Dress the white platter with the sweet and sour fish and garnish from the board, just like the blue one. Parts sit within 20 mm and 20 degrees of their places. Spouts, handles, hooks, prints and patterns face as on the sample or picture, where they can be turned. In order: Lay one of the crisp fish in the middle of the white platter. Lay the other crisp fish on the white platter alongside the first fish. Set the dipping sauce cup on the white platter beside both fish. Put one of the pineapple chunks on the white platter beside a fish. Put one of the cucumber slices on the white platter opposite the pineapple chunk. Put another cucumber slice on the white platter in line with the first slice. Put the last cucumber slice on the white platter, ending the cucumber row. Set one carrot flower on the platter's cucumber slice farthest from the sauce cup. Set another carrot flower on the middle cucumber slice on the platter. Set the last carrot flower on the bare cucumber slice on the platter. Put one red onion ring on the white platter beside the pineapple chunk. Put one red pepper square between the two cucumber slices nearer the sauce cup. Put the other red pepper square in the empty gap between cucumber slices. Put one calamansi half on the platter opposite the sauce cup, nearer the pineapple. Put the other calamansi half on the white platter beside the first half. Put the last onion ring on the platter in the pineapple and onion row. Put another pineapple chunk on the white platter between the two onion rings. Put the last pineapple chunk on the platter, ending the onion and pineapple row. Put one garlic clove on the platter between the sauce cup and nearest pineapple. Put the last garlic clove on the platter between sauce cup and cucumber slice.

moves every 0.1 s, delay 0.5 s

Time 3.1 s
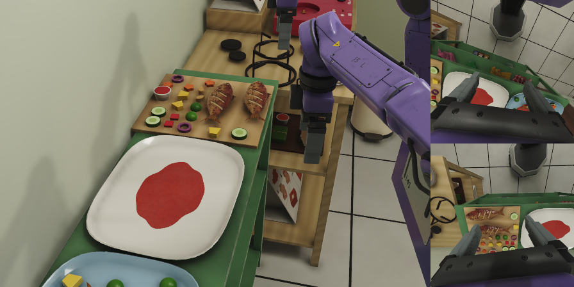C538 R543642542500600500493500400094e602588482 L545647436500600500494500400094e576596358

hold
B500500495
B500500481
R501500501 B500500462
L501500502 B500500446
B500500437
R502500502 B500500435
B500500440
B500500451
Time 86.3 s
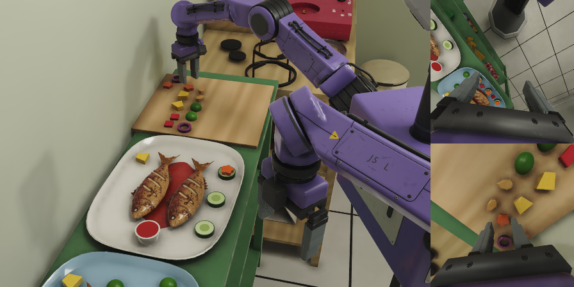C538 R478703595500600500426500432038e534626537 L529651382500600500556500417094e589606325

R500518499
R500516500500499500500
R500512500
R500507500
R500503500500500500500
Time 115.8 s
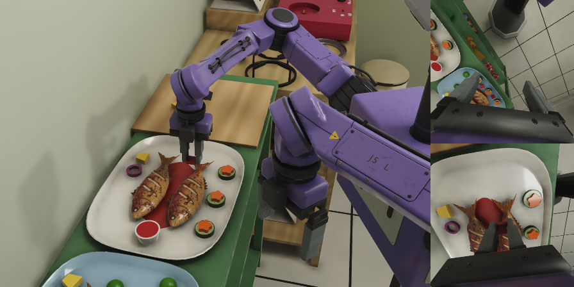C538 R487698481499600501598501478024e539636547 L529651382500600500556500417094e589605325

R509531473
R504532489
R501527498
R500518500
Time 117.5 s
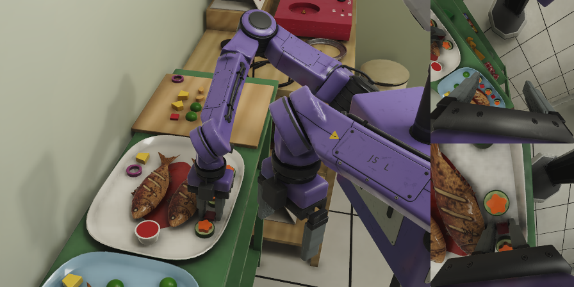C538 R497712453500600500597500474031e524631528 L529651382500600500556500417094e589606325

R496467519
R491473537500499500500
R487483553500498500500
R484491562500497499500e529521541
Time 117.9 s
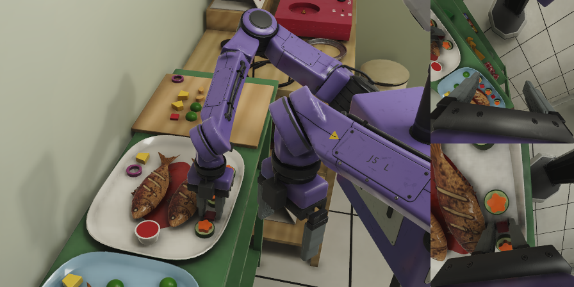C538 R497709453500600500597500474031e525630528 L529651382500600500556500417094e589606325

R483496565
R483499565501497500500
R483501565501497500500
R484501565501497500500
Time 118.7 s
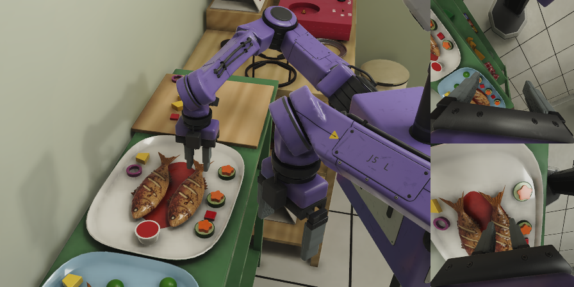C538 R489698483500600499598500478031e540636548 L529651382500600500556500417094e589606325

R483501566501497500500
R483500566501497500500
R483501564501497500500
R484502563501497500500
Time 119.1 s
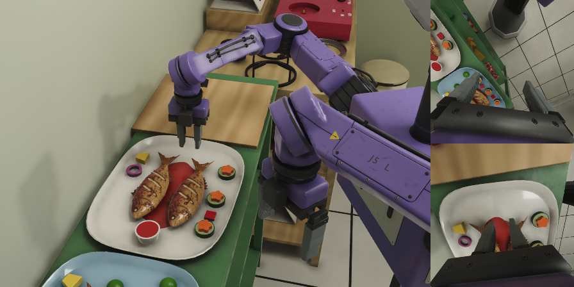C538 R482698508500600499598500482031e550646557 L529651382500600500556500417094e589606325

R485504558
R487506551501498500500
R490508540
R492510528
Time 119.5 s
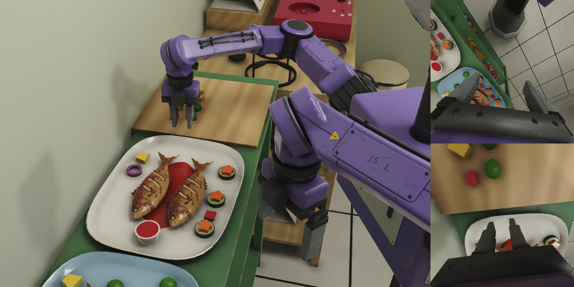C538 R475698531500600499599500486031e554651559 L529651382500600500556500417094e589606325

R495509517
R497505508501500501500
hold
hold
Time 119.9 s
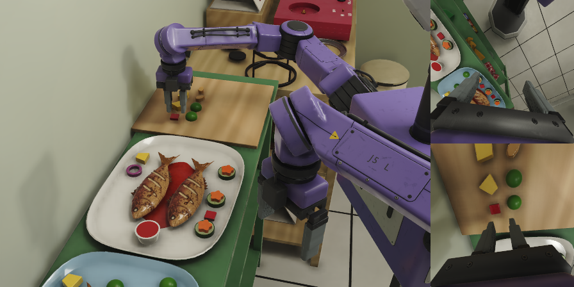C538 R470700549500600499599499488031e553651559 L529651382500600500556500417094e589606325

hold
R500505500
R499511500
R499517500
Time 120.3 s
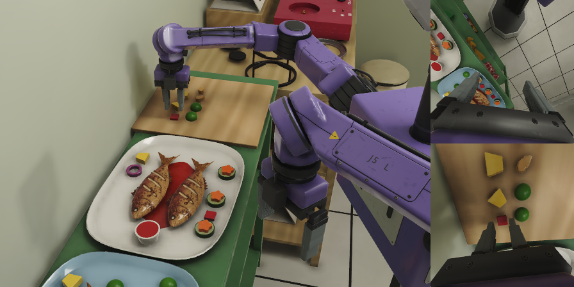C538 R469703553500600500599500489031e553651559 L529651382500600500556500417094e589606325

R499518500
R500516500
R500513500
hold
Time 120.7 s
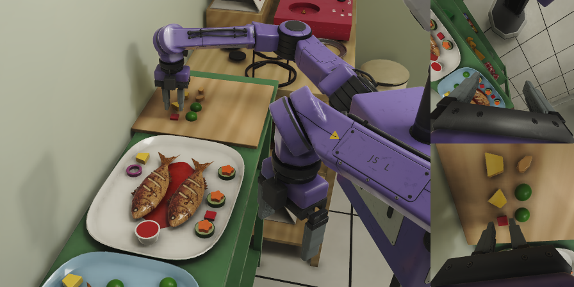C538 R469704553500600500599500488031e553651559 L529651382500600500556500417094e589606325

R500503500
hold
hold
R500500500500501500497
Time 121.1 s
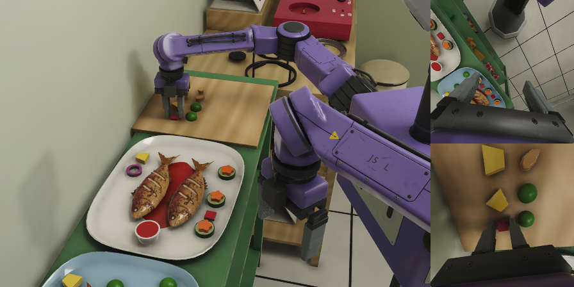C538 R469710553500600500599500488031e553652559 L529651382500600500556500417094e589606325

hold
hold
R500500500500500500497
hold
R500500500500500500497
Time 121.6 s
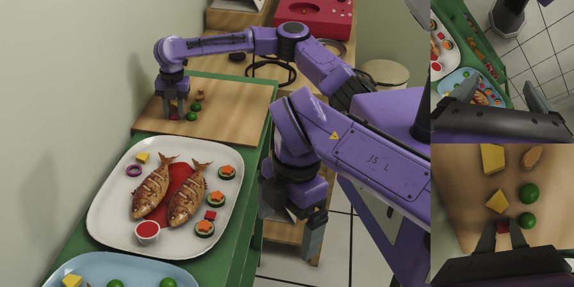C538 R469711553500600500599500488030e552652559 L529651382500600500556500417094e589606325

hold
hold
hold
hold
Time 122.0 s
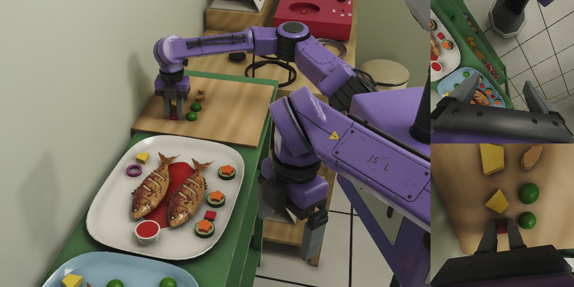C538 R469711553500600500599500488024e552652559 L529651382500600500556500417094e589606325

R500496500500500500496
R500489500500500500509
R502479496
R506472488
R512471474
R518476459500502500500
R523484447
R526491441500503499500
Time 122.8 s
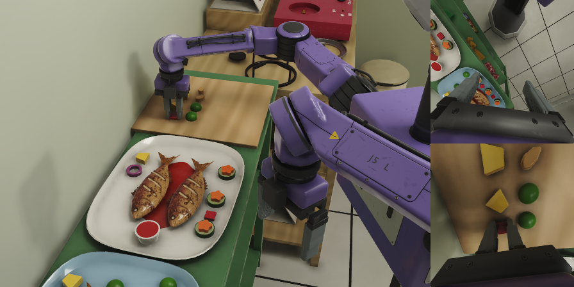C538 R468709553500600500599500488024e553651559 L529651382500600500556500417094e589606325

R527496439500503499500
R528499439499504499500
R528500438499504499500
R528501438499504499500
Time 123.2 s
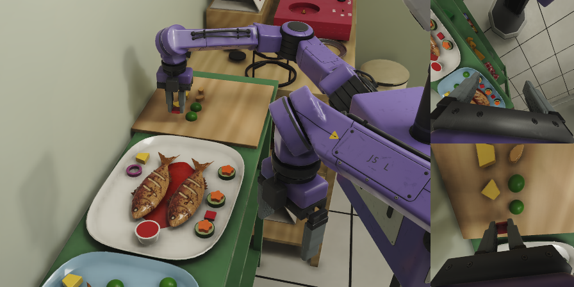C538 R472700546499600500599501487024e555652560 L529651382500600500556500417094e589606325

R528501438499504499500e490491496
R528501438499503500500
R528502437499503500500
R528503438499503500500
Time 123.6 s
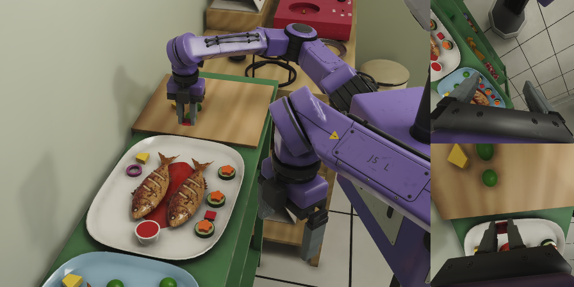C538 R483698523499600501598501483024e557653561 L529651382500600500556500417094e589606325

R527508440499504499500
R525514444
R520523456e476486483
R512531474e483499490
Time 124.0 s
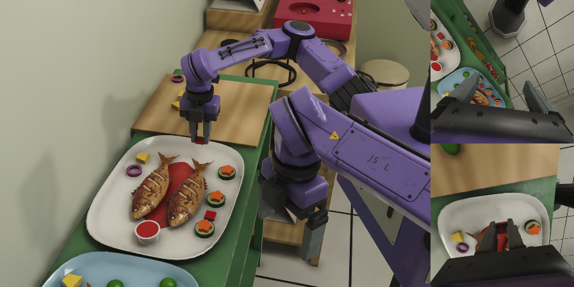C538 R492698502499600501598501478024e553649558 L529651382500600500556500417094e589606325

R505532490
R501527498
R500518500
hold
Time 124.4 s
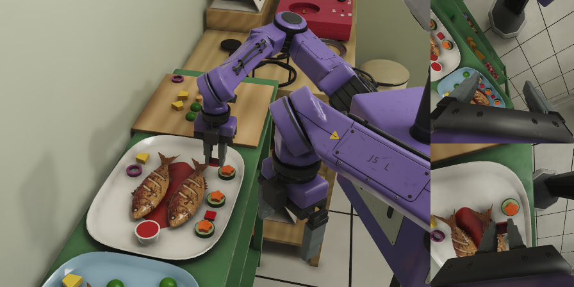C538 R502701482499600501597501475024e544640552 L529651382500600500556500417094e589606325

hold
hold
hold
hold
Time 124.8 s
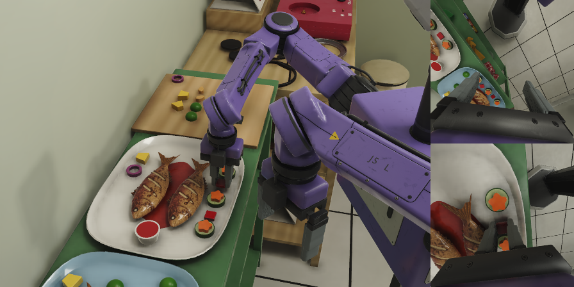C538 R504710477500600500597500474024e542642551 L529651382500600500556500417094e589605325

R500500501500501500510
R500500500500500500507
hold
hold
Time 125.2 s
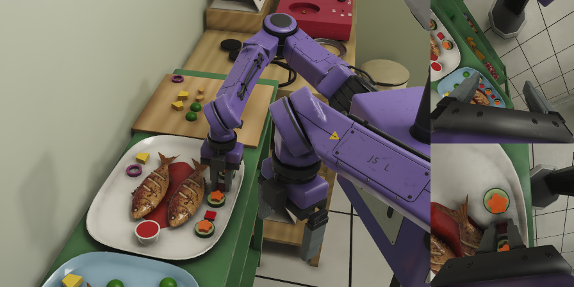C538 R504712477500600500597500475024e541643551 L529651382500600500556500417094e589605325

R500496500
R500489500
R500479502
R499469506500501500500
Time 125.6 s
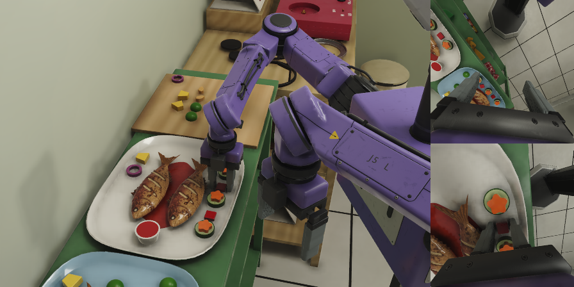C538 R504712477500600500597500474031e542643551 L529651382500600500556500417094e589605325

R497467518500502500500
R493473537500503500500
R490483553500505500500
R488491562500506500500
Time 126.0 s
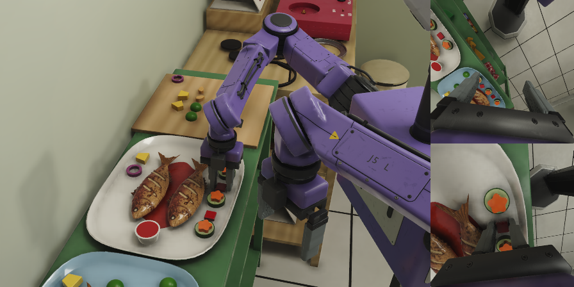C538 R504710477500600500597500475031e542642551 L529651382500600500556500417094e589605325

R487496565501507500500
R487499565501507499500
R487501564501508499500
R487501564501508500500
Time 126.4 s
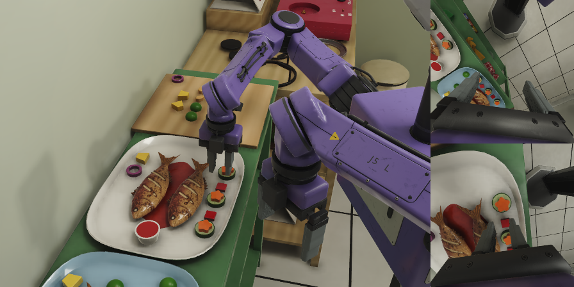C538 R502701483500600500596500473031e547643555 L529651382500600500556500417094e589605325

R487501565501508500500
R487501566501508500500
R487501566501508500500
R487501566501508500500
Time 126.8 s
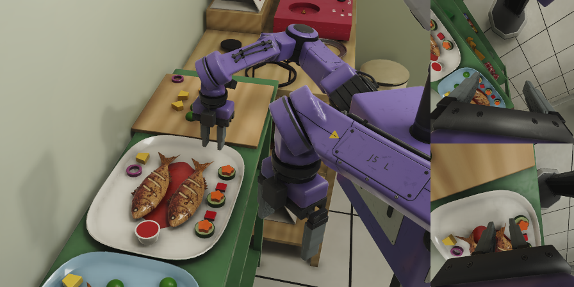C538 R497698507500600499593500464031e561658562 L529651382500600500556500417094e589605325

R487501565502507500500
R487502563502507500500
R488504558501506500500
R490506550501505500500
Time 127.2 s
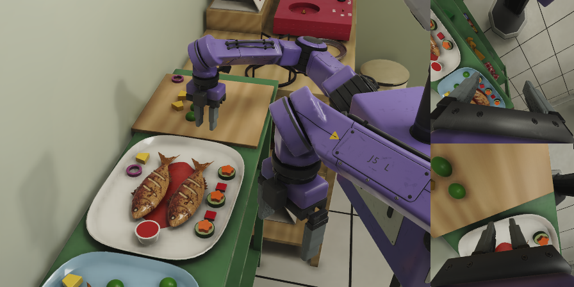C538 R492698530500600499590500455031e567666563 L529651382500600500556500417094e589605325

R492508540501504500500
R494510528
R497509517
hold
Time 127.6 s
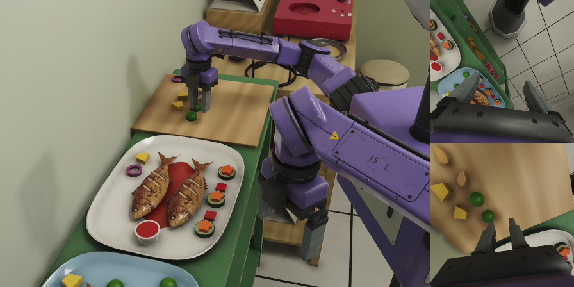C538 R487699552500600499585500448031e567666563 L529651382500600500556500417094e589605325

hold
R500500501
hold
hold
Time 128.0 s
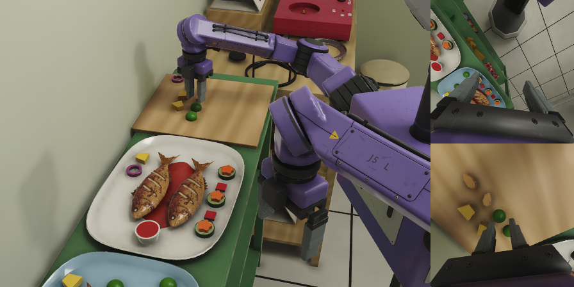C538 R484702565500600499583499444031e566665563 L529651382500600500556500417094e589605325

R500505499500500500513
R500510499
R500516498
R500519499
R501517499
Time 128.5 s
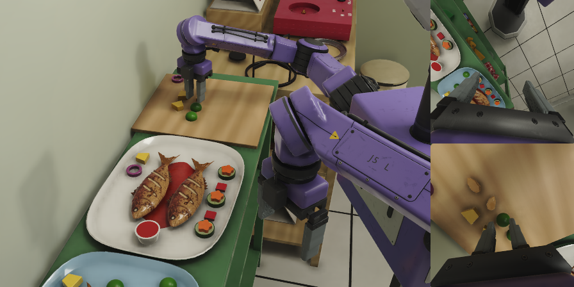C538 R484703566500600500583500444031e566665563 L529651382500600500556500417094e589605325

R501513500
R500507500
R500503500
hold
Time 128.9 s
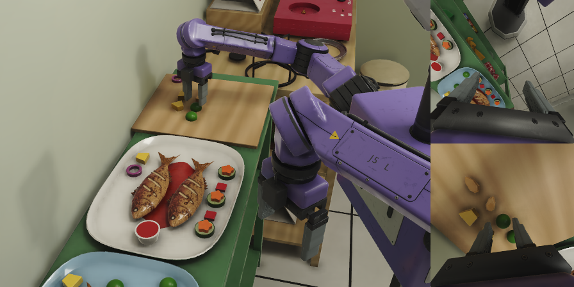C538 R484705566500600500583500444044e567666563 L529651382500600500556500417094e589605325

hold
R500500500500500500497
hold
hold
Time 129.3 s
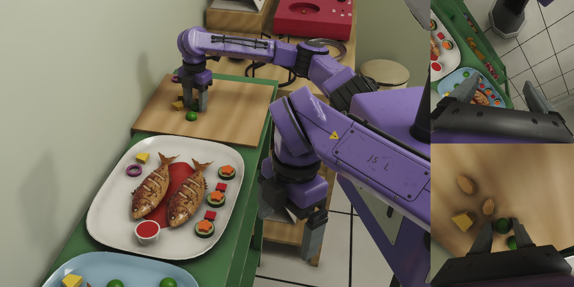C538 R484711566500600500583500444044e567667563 L529651382500600500556500417094e589605325

R500500499500500500497
hold
R500499500500500500497
hold
hold
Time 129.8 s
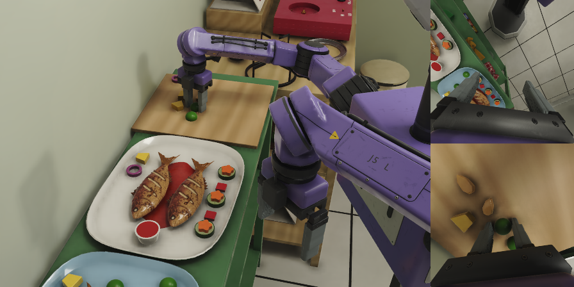C538 R484711566500600500583500444041e567667563 L529651382500600500556500417094e589605325

hold
R500500499
R500497499
R500491499
